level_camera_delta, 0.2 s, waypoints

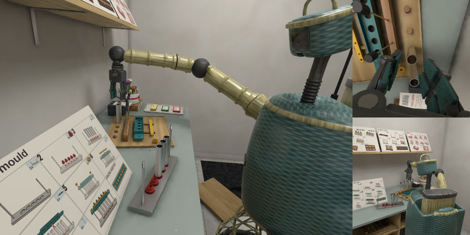R -316 293 1079, 0 100 0, -98 0 22, 46. Base. Camera 474, 3 35 94, 100 -8 0

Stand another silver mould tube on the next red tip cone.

R500507500 B500500500
